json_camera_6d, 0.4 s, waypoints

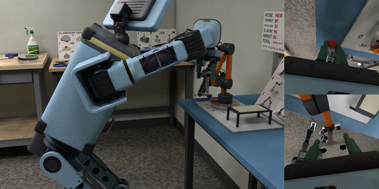R 285 -80 1457, -6 99 13, 69 13 -71, 64. L 323 -14 1757, -42 90 15, 21 26 -94, 20. Base. Camera 500, -1 -96 -27
{"right": {"position": [0.285, -0.080, 1.457], "rotation": [0.717, -0.049, 0.696, 0.695, 0.134, -0.706], "gripper": 0.064}, "left": {"position": [0.323, -0.014, 1.757], "rotation": [0.885, 0.362, 0.294, 0.208, 0.258, -0.944], "gripper": 0.020}, "base": [0.000, 0.000, 0.000]}

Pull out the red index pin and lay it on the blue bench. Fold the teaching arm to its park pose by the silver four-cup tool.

{"right": {"position": [0.293, -0.077, 1.472], "rotation": [0.744, -0.094, 0.661, 0.664, 0.216, -0.716], "gripper": 0.054}, "left": {"position": [0.324, 0.008, 1.767], "rotation": [0.867, 0.399, 0.297, 0.204, 0.260, -0.944], "gripper": 0.000}, "base": [0.000, 0.000, -0.001]}
